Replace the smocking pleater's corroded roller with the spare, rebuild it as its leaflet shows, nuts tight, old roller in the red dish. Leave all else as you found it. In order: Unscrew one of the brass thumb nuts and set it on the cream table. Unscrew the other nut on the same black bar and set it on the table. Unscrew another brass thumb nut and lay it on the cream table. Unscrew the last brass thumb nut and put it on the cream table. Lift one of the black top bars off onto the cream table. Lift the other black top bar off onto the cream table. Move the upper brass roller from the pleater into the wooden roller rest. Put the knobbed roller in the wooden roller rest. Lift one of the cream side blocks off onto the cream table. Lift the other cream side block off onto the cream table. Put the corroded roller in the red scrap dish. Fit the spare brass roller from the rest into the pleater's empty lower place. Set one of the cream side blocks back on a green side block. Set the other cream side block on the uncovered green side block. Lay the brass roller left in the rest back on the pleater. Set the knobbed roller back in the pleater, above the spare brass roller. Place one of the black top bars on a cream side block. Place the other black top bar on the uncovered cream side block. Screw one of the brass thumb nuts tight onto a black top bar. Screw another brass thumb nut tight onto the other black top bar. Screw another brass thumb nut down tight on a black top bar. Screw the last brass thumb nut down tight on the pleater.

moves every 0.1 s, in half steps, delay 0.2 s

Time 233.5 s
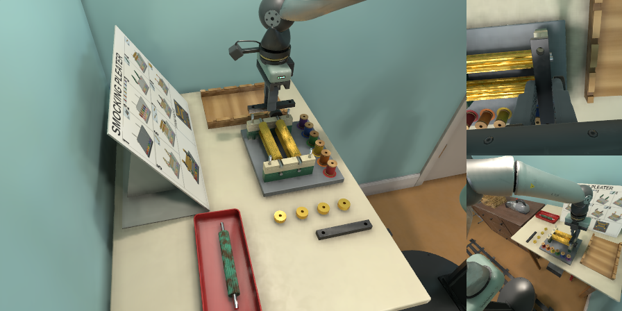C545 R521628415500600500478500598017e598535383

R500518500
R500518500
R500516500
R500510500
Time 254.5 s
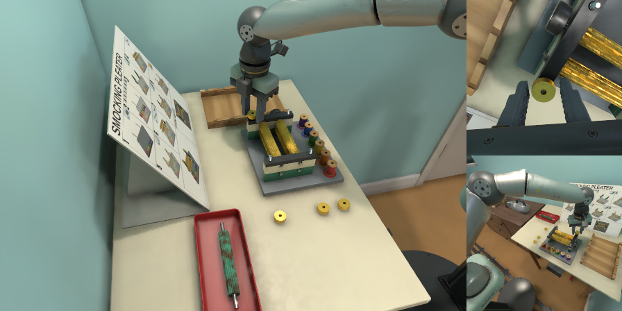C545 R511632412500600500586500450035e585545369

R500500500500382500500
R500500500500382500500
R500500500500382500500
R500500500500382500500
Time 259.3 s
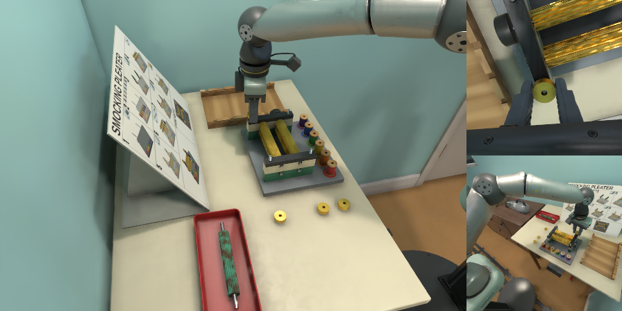C545 R511632412500600500514500401030e582548363

R501498502500380500500
R501500502500382500500
R500500500500382500500
R500500500500382500500
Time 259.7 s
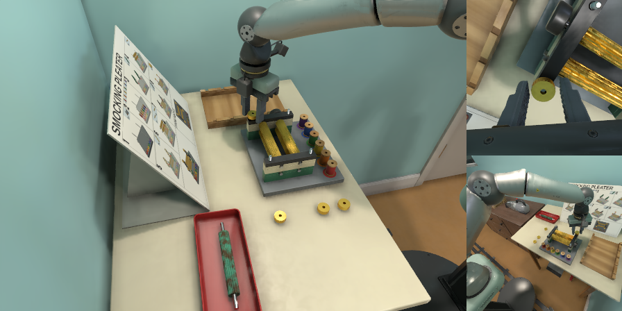C545 R510632412500600500592500460035e585545368

R500500500500382500500
R500500500500384500500
R500500500500384500500
R500500500500382500500
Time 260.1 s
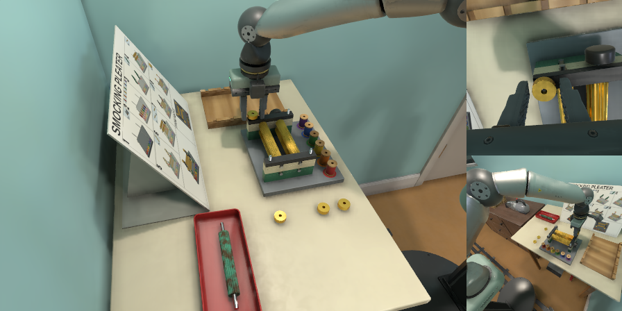C545 R510632412500600500593500536035e587544374

R500500500500382500500
R500500500500382500500
R500500500500382500500
R500500500500382500500
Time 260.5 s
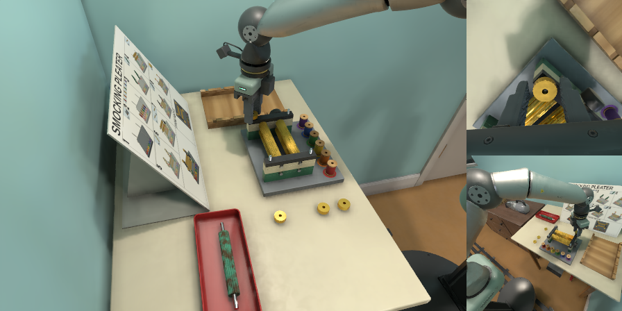C545 R510632412500600500529500596035e590543380

R501500502500382500500
R500500500500382500500
R500500500500382500500
R500500500500384500500
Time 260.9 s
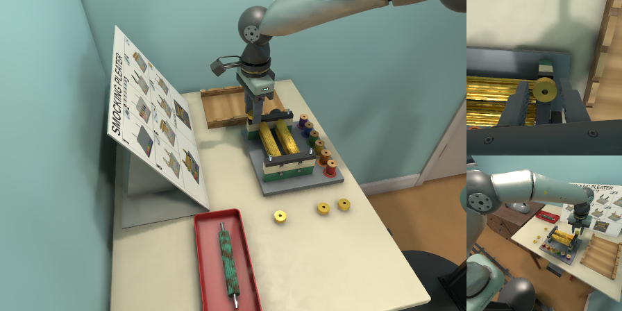C545 R510632412500600500443500582035e592543386

R500500500500382500500
R500500500500382500500
R500500500500382500500
R500502500500382500500
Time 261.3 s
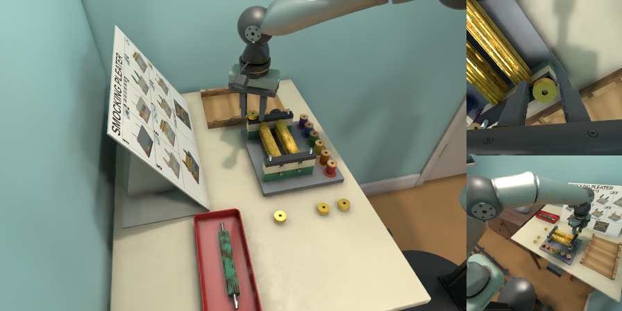C545 R510632412500600500400500507035e594545392

R500500500501400502465e510508529
R500500500501482502500
R500500500500570500500
R500500500500612500500
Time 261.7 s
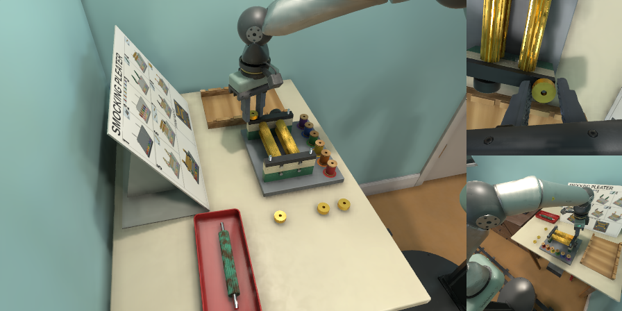C545 R510632412500600500413500452023e595546397

R500500500500618500500
R500500500500618500500
R500500500500618500500
R500500500500618500500
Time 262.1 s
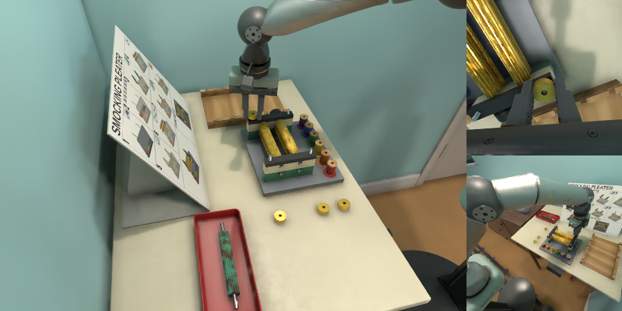C545 R510632412500600500411500546023e593544391

R500500500500618500500
R502500499500618500500
R502500499500618500500
R502500499500618500500
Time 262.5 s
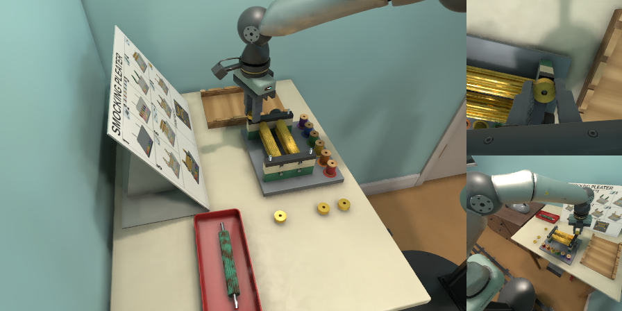C545 R510632412500600500469500595023e591543384

R502500499500618500500
R502500499500618500500
R502500499500618500500
R502500499500618500500
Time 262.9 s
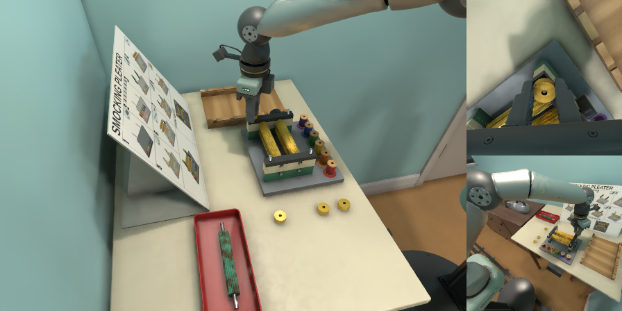C545 R510633413500600500564500577023e589543378

R501500497500618500500
R501500497500618500500
R501500497500618500500
R501500497500618500500
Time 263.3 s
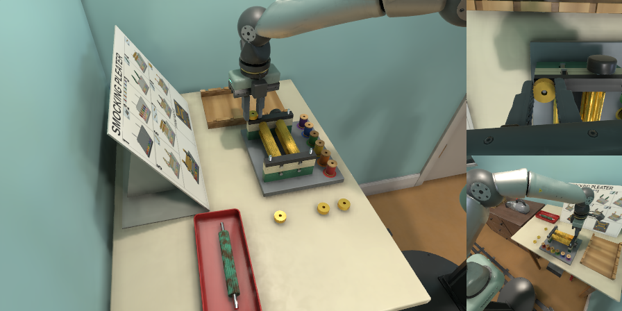C545 R510633413500600500600500497023e586544372

R501500497500618500500
R499500498498618501500
R499500498500616500500
R499500498500616500500
